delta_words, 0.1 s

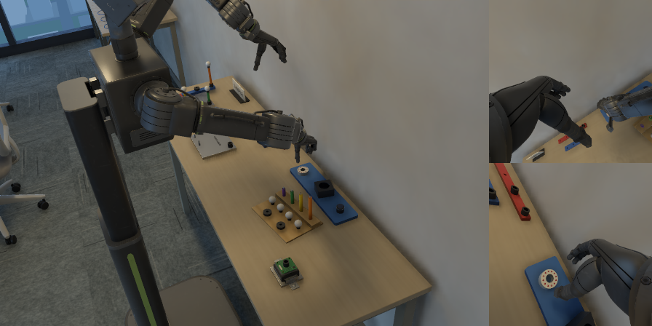R 124 985 1388, -1 100 0, 64 1 77, 56, tips 13 5 105, 20 73 105, 5 74 106, -9 34 55, -18 33 50. L 23 598 1349, 0 100 0, -91 0 -42, 81, tips 13 10 103, 18 -89 104, 3 -90 105, -11 -90 102, -24 -88 86. Base. Camera 1079, -6 58 81, 100 9 0

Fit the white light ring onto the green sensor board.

R right 2 down 23 away 8 cw 8t500500500i500500500m500500500r500500500l500500500 L right 0 B500500500
